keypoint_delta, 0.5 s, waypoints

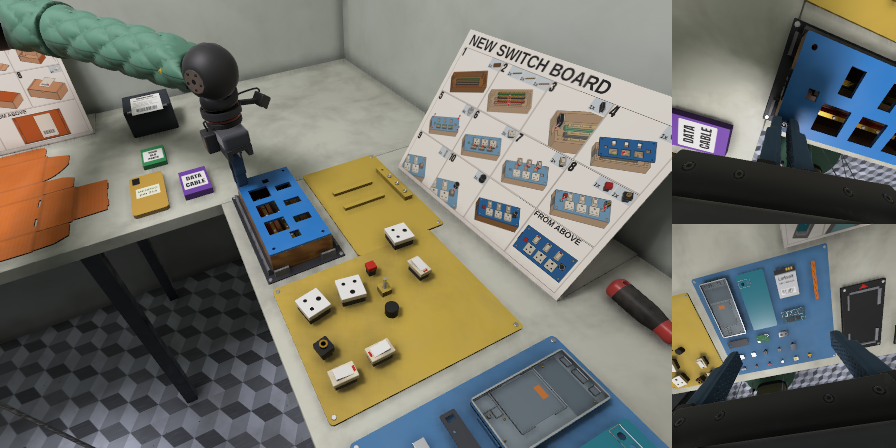R 251 256 39, 0 100 0, 42 0 -91, 110. L -214 430 622, 1 100 0, 52 -1 -85, 8. Base. Camera 489, -4 67 74, 100 6 0

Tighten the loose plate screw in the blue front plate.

R500500499501501501501501501 L501501500481500504515500496 B500500500
